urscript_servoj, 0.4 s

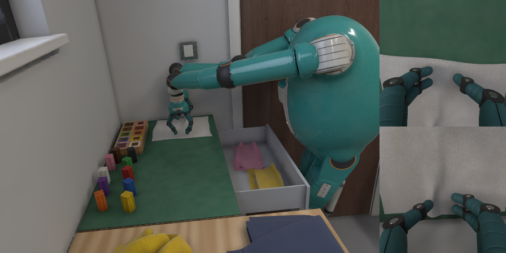R joints 72 8 0 35 13 -97 -1, 617 -157 833, -1 0 -100, 97 23 -1, 31, tips 0 -25 145, 12 23 146, -12 23 147. L joints 88 8 -73 29 -97 80 50, 582 9 828, -1 0 -100, 97 22 -1, 35, tips 0 27 145, 12 -25 146, -12 -25 146. Torso joints 482. Base. Camera 225 1232 1415, 23 -88 -41, -97 -21 -10
servoj([1.2635, 0.1462, 0.0040, 0.6029, 0.2214, -1.6858, -0.0208]) # right
rq_move(193) # right
set_thumb([0.000, -0.025, 0.145]) # right
set_index([0.012, 0.023, 0.146]) # right
set_middle([-0.012, 0.023, 0.147]) # right
servoj([1.5293, 0.1455, -1.2785, 0.5083, -1.6905, 1.3918, 0.8804]) # left
rq_move(185) # left
set_thumb([0.000, 0.027, 0.145]) # left
set_index([0.012, -0.025, 0.146]) # left
set_middle([-0.012, -0.025, 0.146]) # left
set_torso([0.482])
set_base([0.000, 0.000, 0.0000])

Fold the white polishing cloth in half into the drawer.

servoj([1.2634, 0.1472, 0.0043, 0.6003, 0.2215, -1.6835, -0.0223]) # right
rq_move(186) # right
set_thumb([0.000, -0.026, 0.145]) # right
set_index([0.012, 0.025, 0.146]) # right
set_middle([-0.012, 0.025, 0.147]) # right
servoj([1.5270, 0.1372, -1.2789, 0.4906, -1.6902, 1.3867, 0.8705]) # left
rq_move(175) # left
set_thumb([0.000, 0.029, 0.145]) # left
set_index([0.012, -0.027, 0.146]) # left
set_middle([-0.012, -0.028, 0.147]) # left
set_base([0.000, 0.000, -0.0001])
